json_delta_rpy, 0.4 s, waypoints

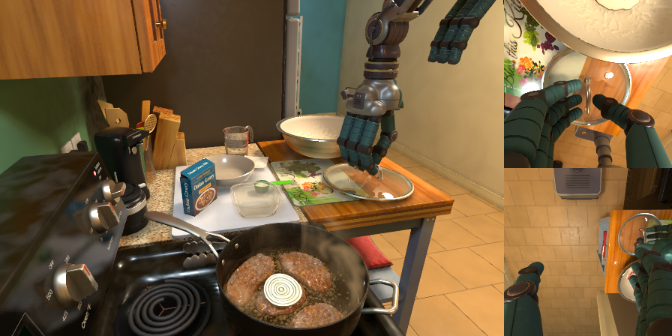R 717 116 357, 0 0 -100, 0 100 0, 202, tips 0 -119 232, 37 116 235, 0 116 235, -37 116 235. L 701 424 72, 0 -1 -100, 34 -94 1, 23, tips 0 25 230, 37 -25 234, 0 -26 234, -37 -26 233. Camera -52 921 421, 90 -18 -40, -20 -98 -2

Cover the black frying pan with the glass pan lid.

{"right": {"position": {"x": -0.4, "y": -0.1, "z": 0.2}, "rotation": {"roll": 0.1, "pitch": -0.1, "yaw": 0.0}}, "left": {"position": {"x": 0.1, "y": 0.1, "z": 0.8}, "rotation": {"roll": 0.0, "pitch": -0.1, "yaw": 0.0}, "grip": 0.14, "thumb": {"thumb_x": 0.0, "thumb_y": 4.9, "thumb_z": 1.5}, "index": {"index_x": 0.0, "index_y": -1.4, "index_z": 0.6}, "middle": {"middle_x": 0.0, "middle_y": -1.1, "middle_z": 0.3}, "ring": {"ring_x": 0.0, "ring_y": -1.7, "ring_z": 0.7}}}
